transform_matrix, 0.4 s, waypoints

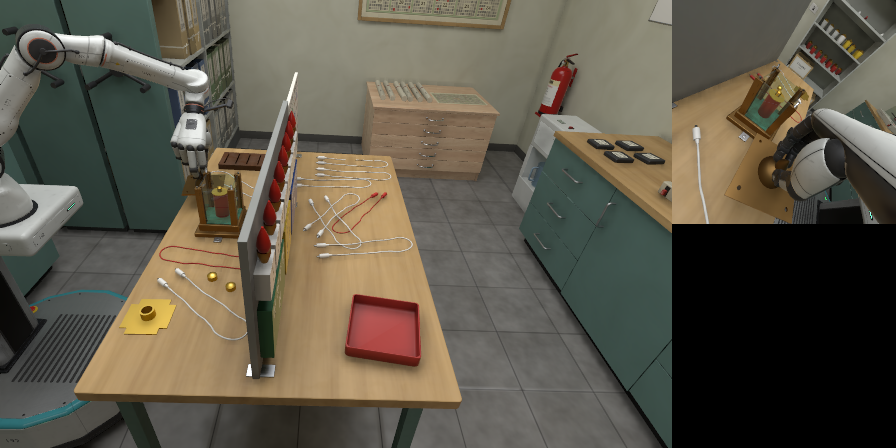R 599 216 109, -1 -1 -100, 4 -100 1, 11, tips 21 51 176, 34 82 177, 9 83 177, -15 61 79, -31 59 72. Base. Camera 993 -990 753, 5 82 -57, 100 -2 6
matrix: 0.999 0.039 -0.006 0.599 0.039 -0.999 -0.010 0.216 -0.007 0.010 -1.000 0.109; gripper: 0.011; thumb: 0.021 0.051 0.176; index: 0.034 0.082 0.177; middle: 0.009 0.083 0.177; ring: -0.015 0.061 0.079; little: -0.031 0.059 0.072
base: 0.000 0.000 0.000

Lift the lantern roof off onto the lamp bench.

matrix: 1.000 0.006 -0.006 0.596 0.006 -1.000 0.000 0.220 -0.006 0.000 -1.000 0.061; gripper: 0.000; thumb: 0.023 0.075 0.167; index: 0.031 0.068 0.172; middle: 0.009 0.071 0.172; ring: -0.014 0.060 0.079
